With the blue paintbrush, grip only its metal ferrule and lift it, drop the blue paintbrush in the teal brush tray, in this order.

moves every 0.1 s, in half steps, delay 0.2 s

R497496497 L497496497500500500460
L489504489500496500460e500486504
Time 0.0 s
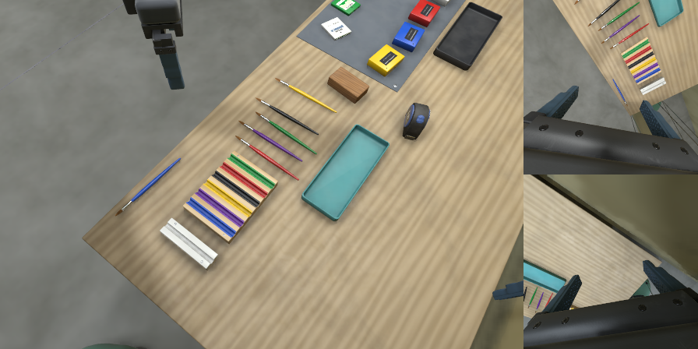C563 R581609250500600500514500401110e508601157 L471598350500600500514500401110e350572372

L479514480500492500460e489476504
L465528464500486500460e477490496
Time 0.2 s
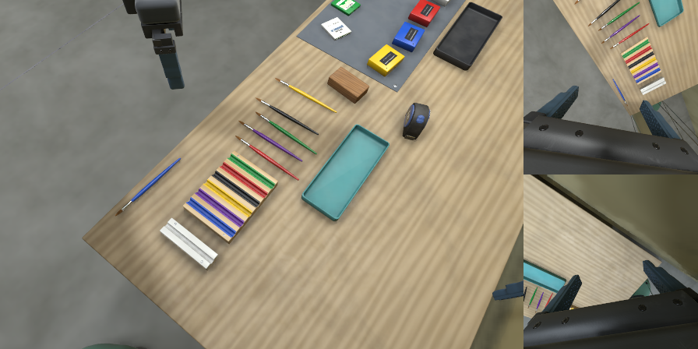C563 R581609250500600500514500401110e508601157 L471598350500600500514500401110e350572372

L453540451500480500460
L443552441500474500460
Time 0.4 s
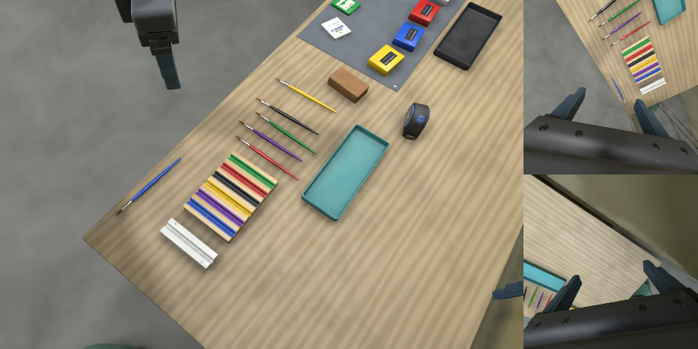C563 R581609250500600500514500401110e508601157 L468600348500600500518500402076e347571372

L440558438500472500475
L440564438500472500500
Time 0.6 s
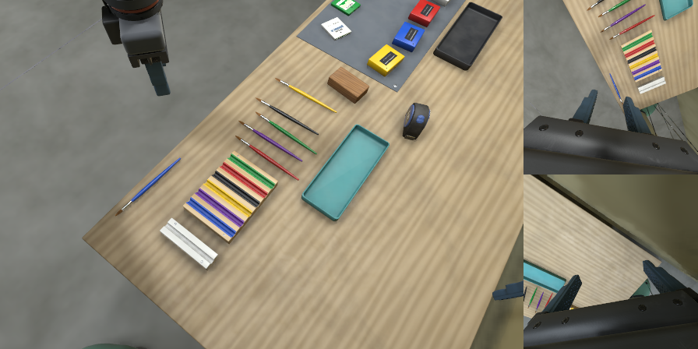C563 R581609250500600500514500401110e508601157 L463605343500600500526500403036e343573370

L442566439500472500500
R499498498 L445570440500470500500e452508476
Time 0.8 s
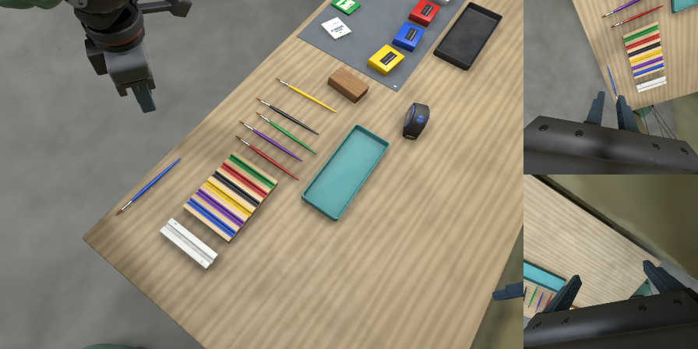C563 R581609250500600500514500401110e508601157 L457612336500600500536500407022e338579365

L449570445500472500500e456486487
L448576449500472500500e457500478
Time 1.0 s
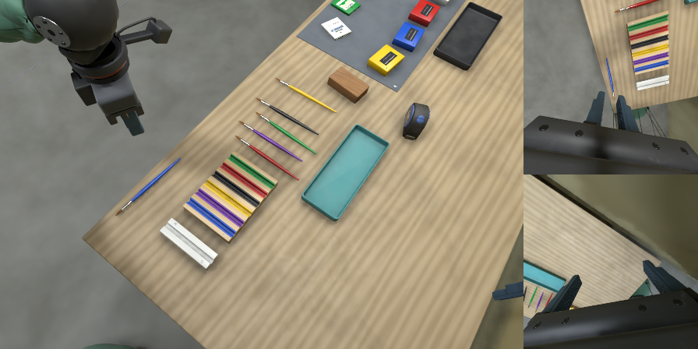C563 R581609250500600500514500401110e508601157 L451619330500600500545500411022e332585360

L452580452500472500500
L457584456500472500500
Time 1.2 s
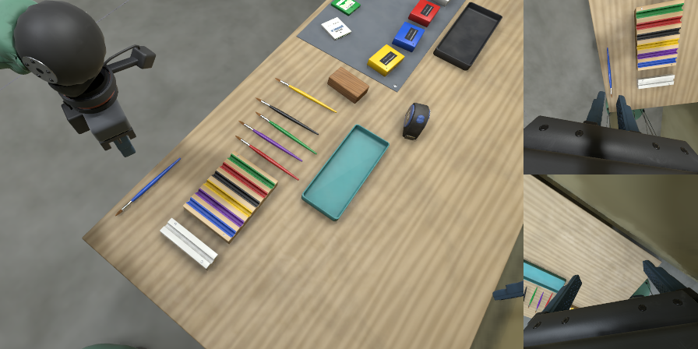C563 R581609250500600500514500401110e508601157 L446627325500600500554500416022e326583359

L467586464500472500500
L475582473500474500500
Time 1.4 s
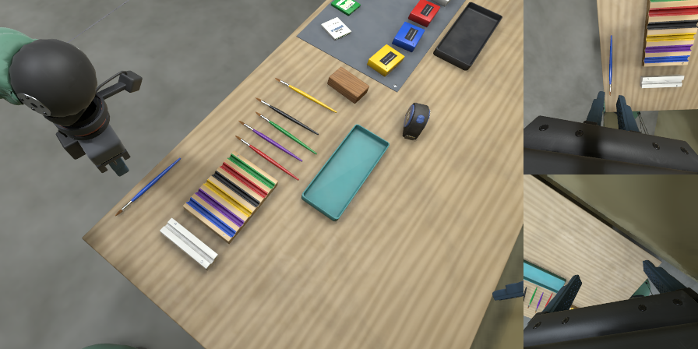C563 R581609250500600500514500401110e508601157 L441636320500600500563501422022e321586354

L482572481500480500500
L489556489499488498500
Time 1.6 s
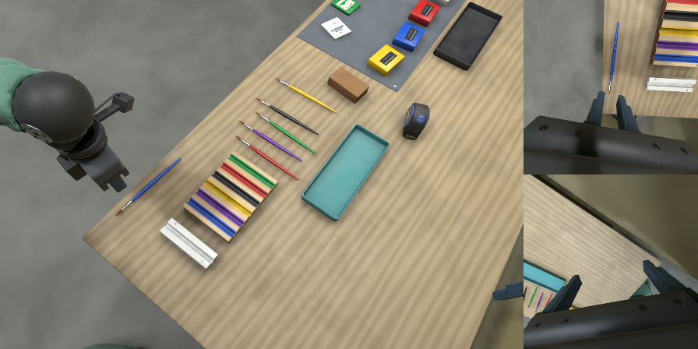C563 R581609250500600500514500401110e508601157 L438646317499600500570501429022e317591350

L493542494
L497522497
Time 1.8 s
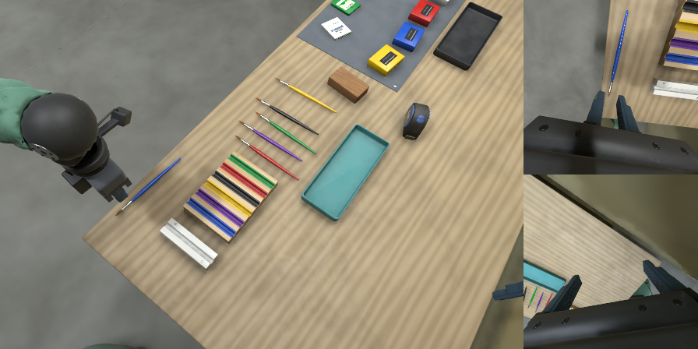C563 R581609250500600500514500401110e508601157 L437653315499600500575501434022e315594346

hold
L499498498
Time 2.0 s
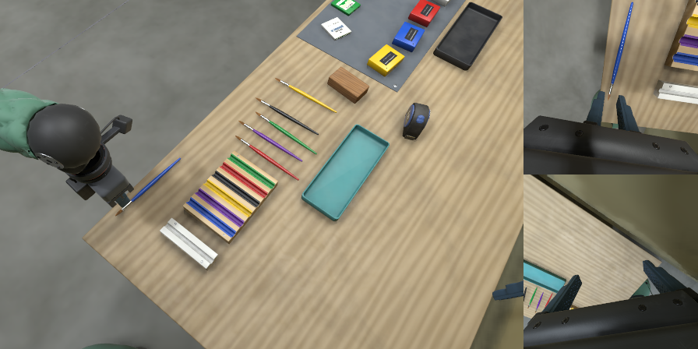C563 R581609250500600500514500401110e508601157 L436657315500600500575500434022e313596343

hold
hold
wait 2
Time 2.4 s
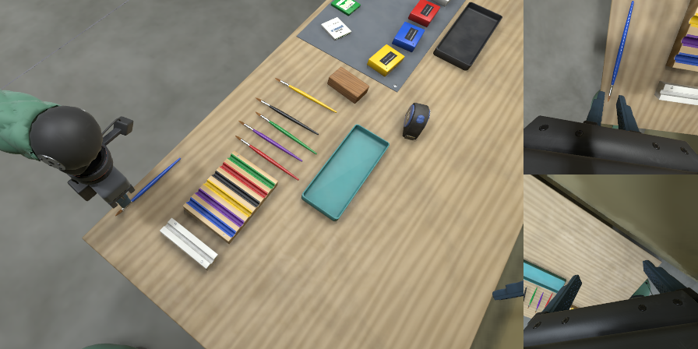C563 R581609250500600500514500401110e508601157 L436657315500600500575500434022e313597343

L496494495
hold
L499494496
L499496498
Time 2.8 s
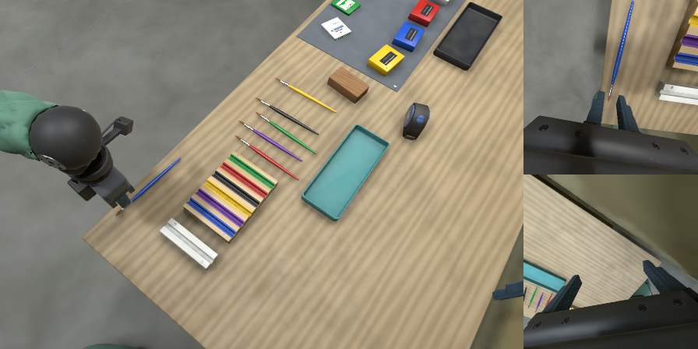C563 R581609250500600500514500401110e508601157 L436657315500600500575500434022e313597343

hold
L497500499
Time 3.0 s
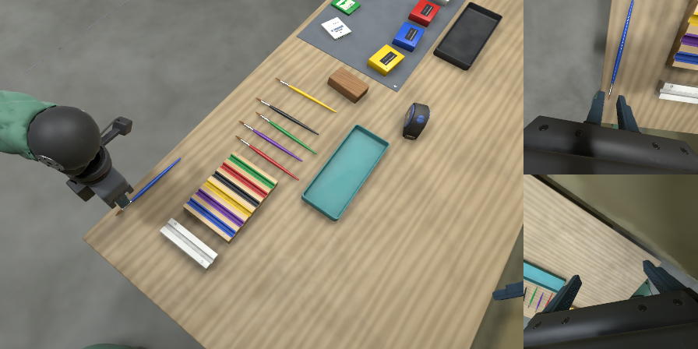C563 R581609250500600500514500401110e508601157 L436657315500600500575500434022e313597343

L499512498
L500526500501498502500
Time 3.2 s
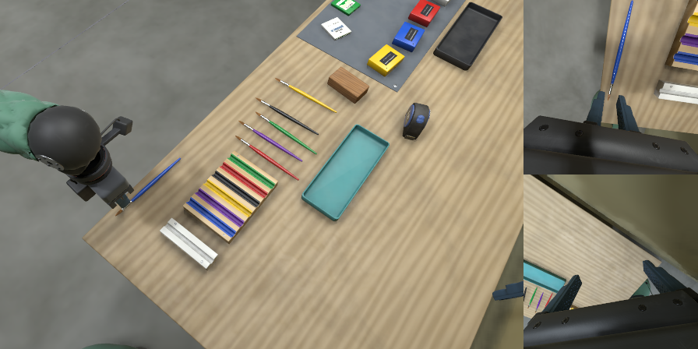C563 R581609250500600500514500401110e508601157 L436657315500600500575500434022e313597343

L500532500e513508506
L500532500
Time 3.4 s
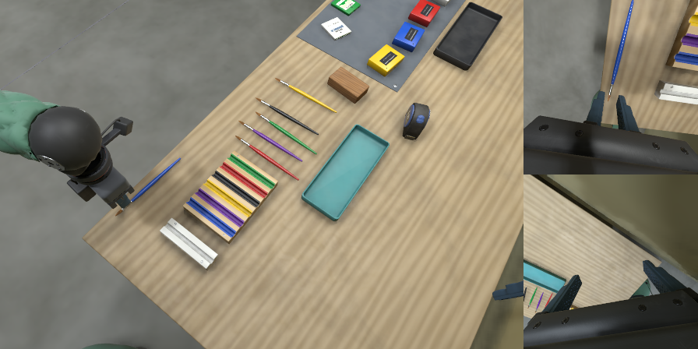C563 R581609250500600500514500401110e508601157 L436658315500600500575500434022e313597343

L497526499
L497518497
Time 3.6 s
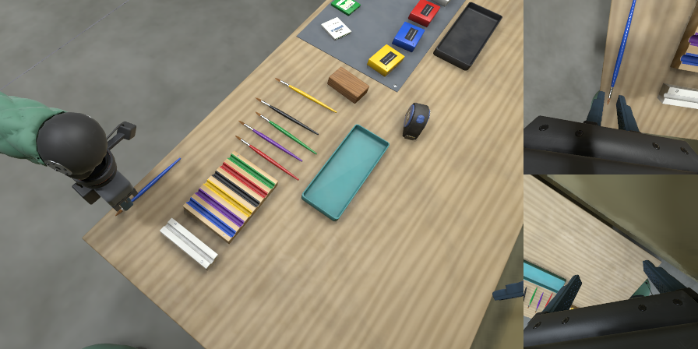C563 R581609250500600500514500401110e508601157 L437662315499600500576501435022e314598343

L497512497
L499510496
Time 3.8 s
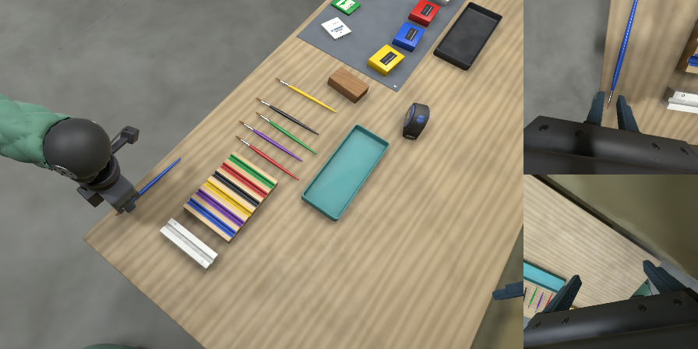C563 R581609250500600500514500401110e508601157 L437665315499600500576501435022e314598343

L499504498
hold
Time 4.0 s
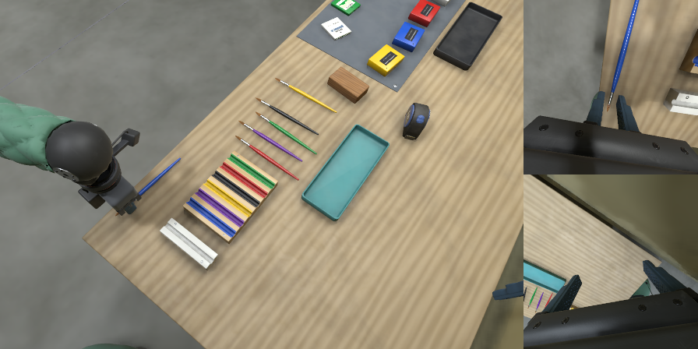C563 R581609250500600500514500401110e508601157 L436667315499600500576501435022e314599342

hold
hold
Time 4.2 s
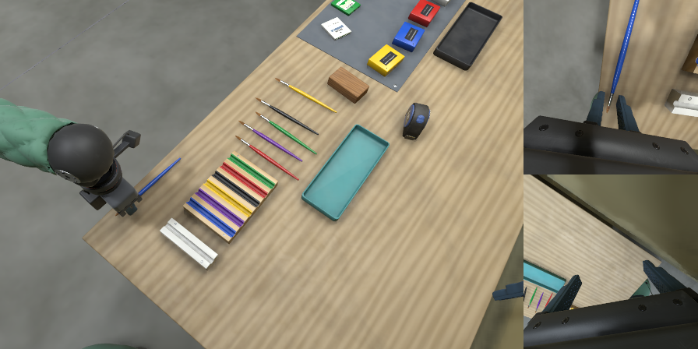C563 R581609250500600500514500401110e508601157 L436668315499600500576501435022e314599342

L497498497500500500478
hold
hold
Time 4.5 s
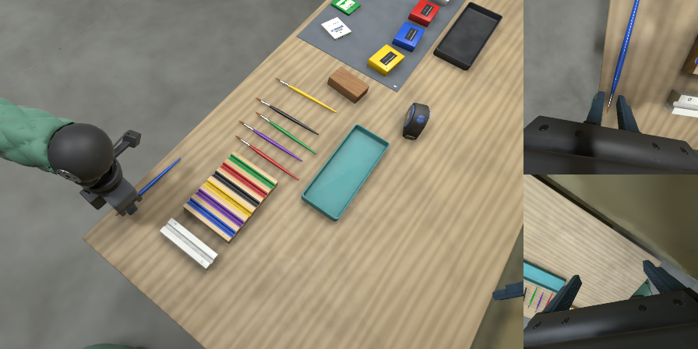C563 R581609250500600500514500401110e508601157 L437668315499600500576501435022e314599342

L499496498
hold
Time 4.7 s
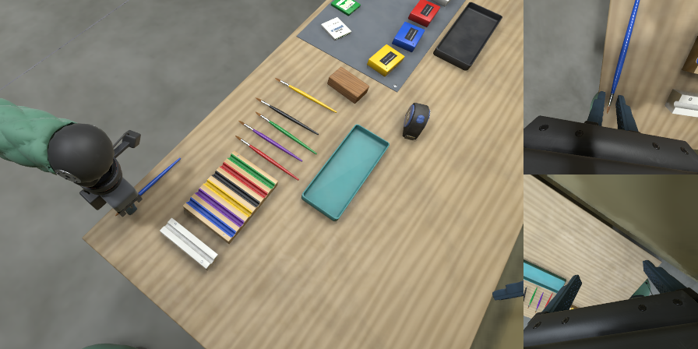C563 R581609250500600500514500401110e508601157 L436668315499600500576501435010e314599342

hold
L497488499
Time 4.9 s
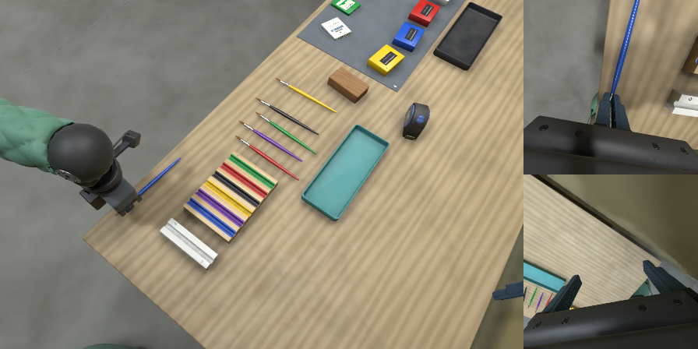C563 R581609250500600500514500401110e508601157 L436668315499600500576501435004e314599342

L497472499
L497454499
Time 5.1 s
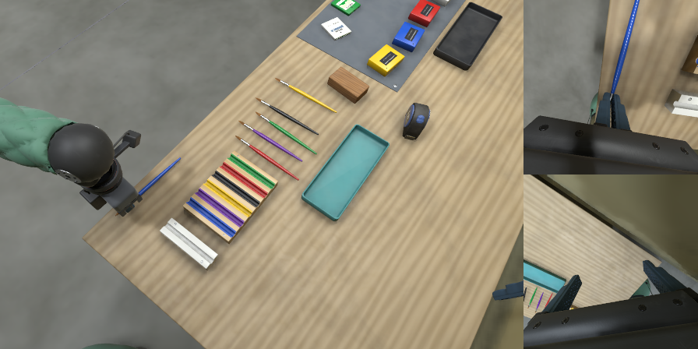C563 R581609250500600500514500401110e508601157 L436668315499600500576501435004e314599342

L499438496
L499432496
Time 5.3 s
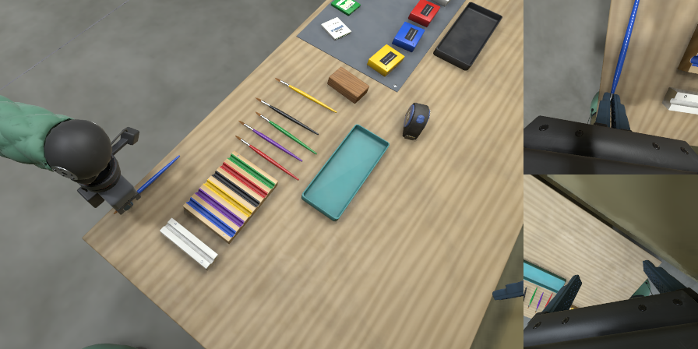C563 R581609250500600500514500401110e508601157 L436664315499600500576501435004e314598342

L499436498
L497448499
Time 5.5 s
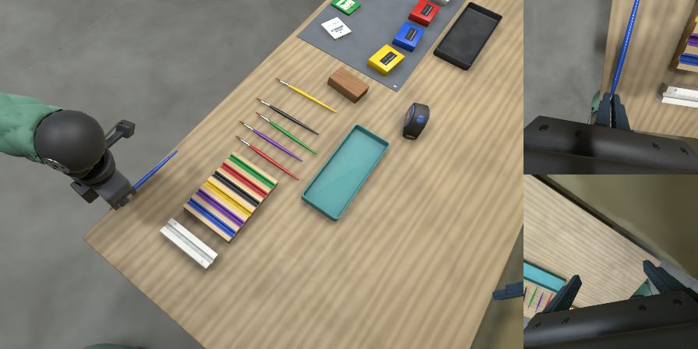C563 R581609250500600500514500401110e508601157 L436658315499600500576501435004e314597343

L497460499
L499474498
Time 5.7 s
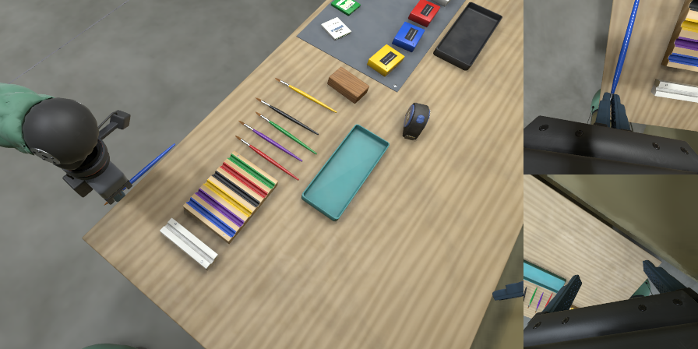C563 R581609250500600500514500401110e508601157 L436652315499600500576501435004e314596344

L499488496
hold
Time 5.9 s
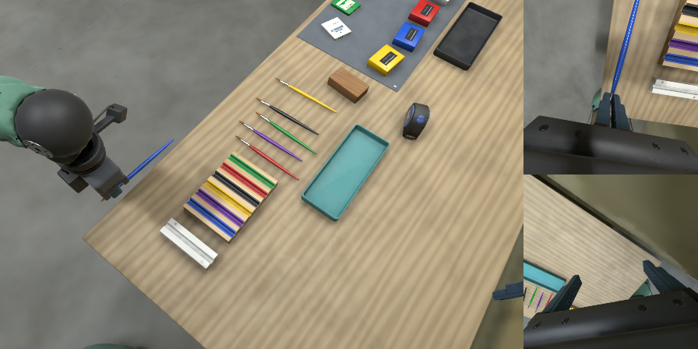C563 R581609250500600500514500401110e508601157 L436648315499600500576501435004e314595345

hold
hold
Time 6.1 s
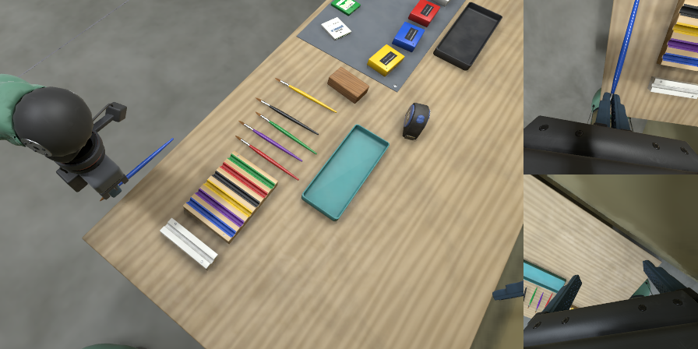C563 R581609250500600500514500401110e508601157 L436648315499600500576501435004e314595345

L518494502
L542492503
L573490506500498500500e591512546
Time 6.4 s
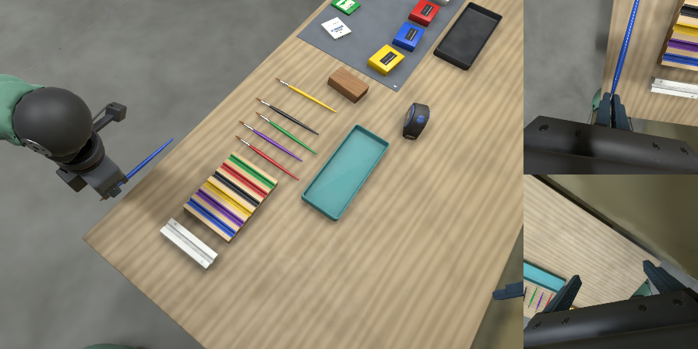C563 R581609250500600500514500401110e508601157 L437648315499600500576501435004e314595345

L591488508
L602486508499498498500e622494560
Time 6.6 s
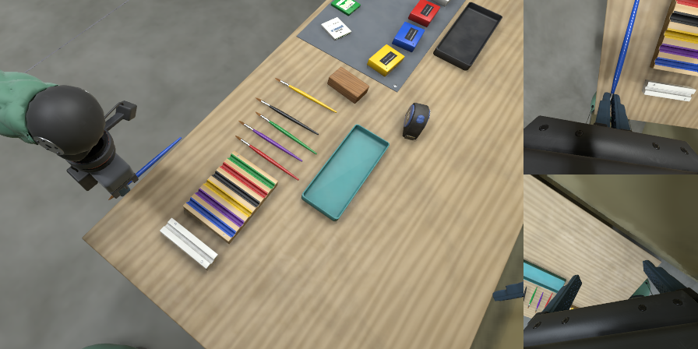C563 R581609250500600500514500401110e508601157 L442647316499600500576501435004e319596348

L599488507e626454578
L593488507e623434579
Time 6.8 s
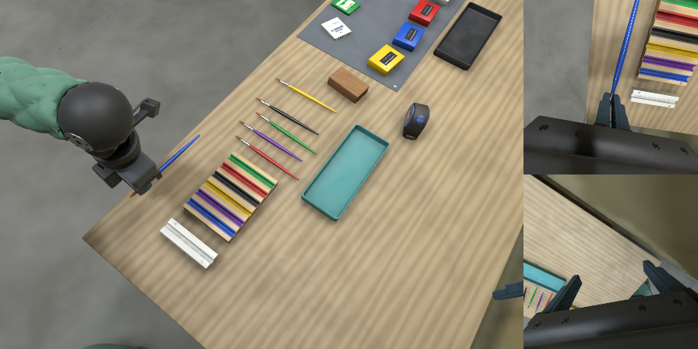C563 R581609251500600500514500401110e508601157 L452646317499600500577501436004e330597353

L585490508501498497500e605470545
L582490507
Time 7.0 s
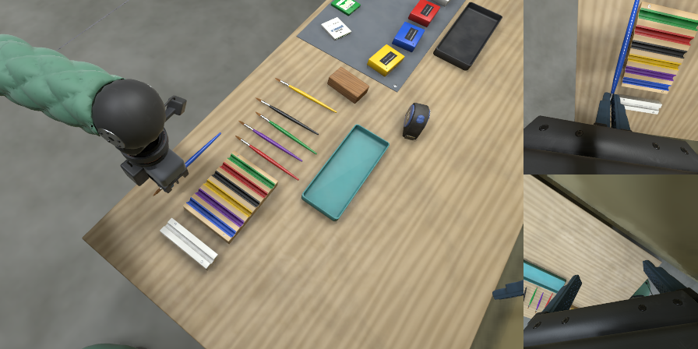C563 R581609251500600500514500401110e508601157 L463645318499600500577501436004e342593360

L584492506499498498500
L588494507
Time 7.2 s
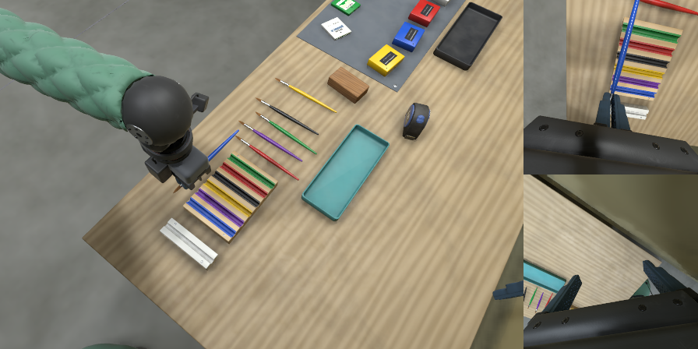C563 R581609250500600500514500401110e508601157 L472645319499600501577501437004e353588366

R497496499 L596496506499498498500
L604498509
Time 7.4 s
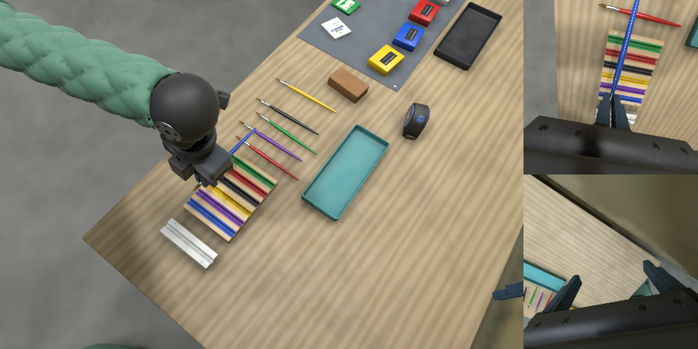C563 R581609250500600500514500401110e508601157 L481644320499600500578500437004e361592366

L606500508
L611500509502498499500
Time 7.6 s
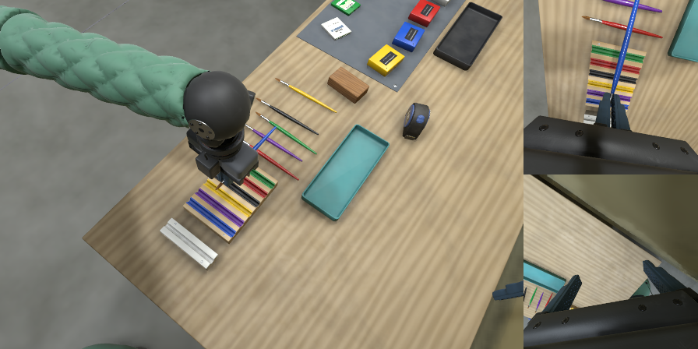C563 R581609250500600500514500401110e508601157 L491644321500600500578500438004e370597364

L608502508
R497496497 L608506508501498497500
